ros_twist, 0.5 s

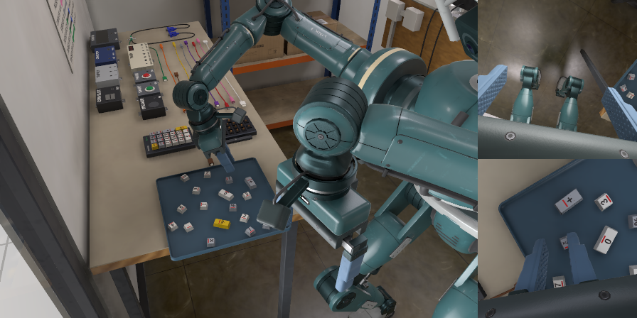R 378 -370 857, -30 18 -94, 51 86 0, 24. L 479 41 1047, 0 0 -100, 0 -100 0, 110. Base. Camera 714 264 1465, -38 -67 -64, -85 53 -4

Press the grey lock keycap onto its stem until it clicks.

right_twist: {linear: {x: 0.007, y: 0.018, z: -0.024}, angular: {x: -0.01, y: 0.01, z: 0.29}}
right_gripper: {position: 0.024}
left_twist: {linear: {x: 0.000, y: 0.000, z: 0.000}, angular: {x: 0.00, y: 0.00, z: 0.00}}
left_gripper: {position: 0.110}
cmd_vel: {linear: {x: 0.000, y: 0.000}, angular: {z: 0.000}}
